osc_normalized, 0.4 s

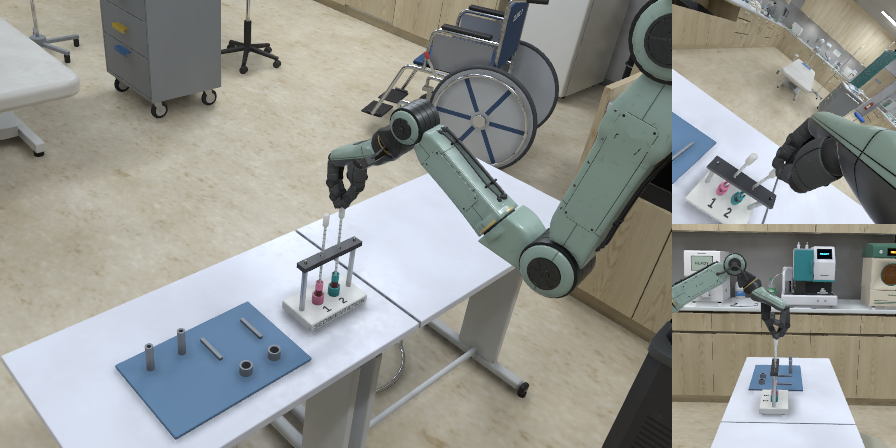R 579 33 1002, 2 0 -100, 100 -6 2, 0, tips 20 56 146, 30 64 150, 8 62 149, -14 51 71. Camera -179 942 1742, 54 -63 -56, -71 -69 9

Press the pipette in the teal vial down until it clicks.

[-0.052, -0.040, 0.276, 0.000, 0.000, 0.000, -0.33, -0.011, -0.408, 0.060, 0.020, 0.297, 0.035, 0.003, 0.310, 0.040, 0.000, -0.017, 0.058]
